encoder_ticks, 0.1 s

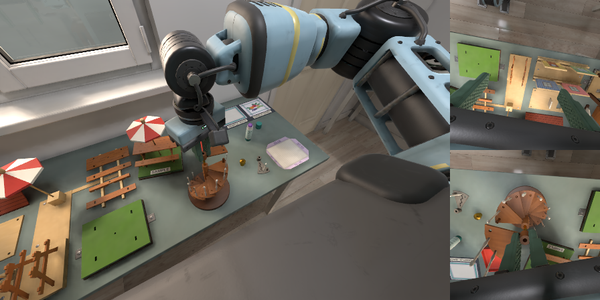R joints 131 29 -94 114 -78 88 -115, 421 -86 209, 1 0 -100, -34 94 0, 14. L joints 40 113 5 130 119 -89 38, 324 389 291, 0 0 -100, 0 100 0, 110. Torso joints 400. Base. Head -26 51. Camera 184 -33 518, 56 -27 -78, -43 -90 0
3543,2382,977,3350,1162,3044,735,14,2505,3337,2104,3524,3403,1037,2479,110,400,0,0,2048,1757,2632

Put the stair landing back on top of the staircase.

3527,2382,967,3356,1140,3033,736,9,2505,3337,2104,3524,3403,1037,2479,110,400,0,0,2048,1757,2632
